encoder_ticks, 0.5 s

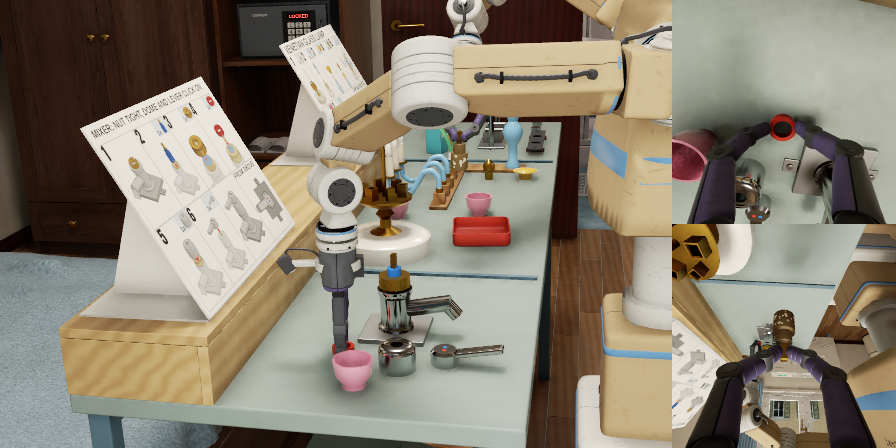R joints 128 52 -118 123 -43 29 -7, 339 -164 242, 0 58 -82, -100 0 0, 1, tips 0 -9 145, 0 9 146. L joints 96 15 -125 70 -59 15 -110, 469 225 17, 0 0 -100, 20 -98 0, 26, tips 0 20 145, 0 -23 146. Torso joints 538. Base. Camera 150 1428 589, 24 -92 -30, -97 -24 -5
3504,2644,707,3451,1560,2375,1970,1,0,-9,145,0,9,146,3141,2214,622,2846,1377,2222,796,26,0,20,145,0,-23,146,538,0,0,2048

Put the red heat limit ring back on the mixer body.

3504,2645,708,3451,1560,2374,1970,0,0,21,126,0,-36,107,3257,2239,659,2916,1294,2278,811,11,0,7,141,0,-3,139,538,0,0,2048
